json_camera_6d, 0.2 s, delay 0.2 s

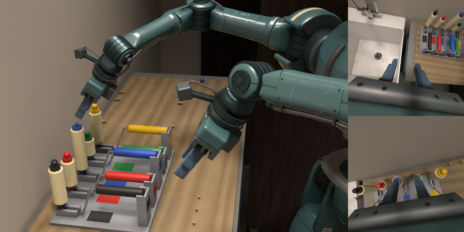R -246 -18 1266, -52 70 49, 19 -47 86, 39. L 22 86 858, -50 68 53, 27 -46 84, 44. Base. Camera 807, -2 -88 -48
{"right": {"position": [-0.246, -0.018, 1.266], "rotation": [-0.833, -0.541, -0.116, 0.186, -0.472, 0.862], "gripper": 0.039}, "left": {"position": [0.022, 0.086, 0.858], "rotation": [-0.823, -0.567, -0.049, 0.268, -0.463, 0.845], "gripper": 0.044}, "base": [0.000, 0.000, 0.000]}

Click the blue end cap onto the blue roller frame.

{"right": {"position": [-0.199, -0.042, 1.348], "rotation": [-0.827, -0.557, -0.076, 0.234, -0.465, 0.854], "gripper": 0.039}, "left": {"position": [0.022, 0.086, 0.858], "rotation": [-0.823, -0.567, -0.049, 0.268, -0.462, 0.845], "gripper": 0.044}, "base": [0.000, 0.000, 0.000]}
